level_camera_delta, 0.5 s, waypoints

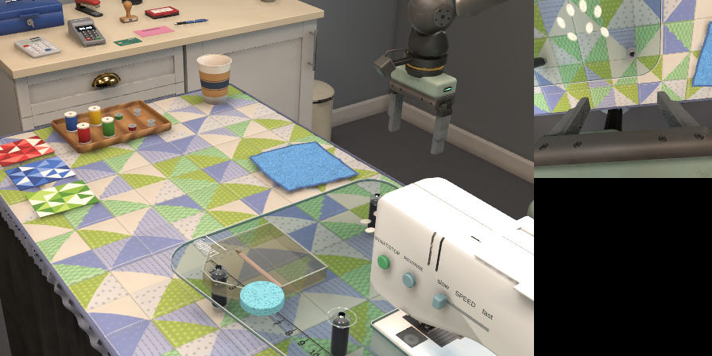R 271 547 1136, 0 100 0, -56 0 83, 96. Camera 748, 1 49 87, 100 -2 0

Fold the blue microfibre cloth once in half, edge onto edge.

R439534588500504500479
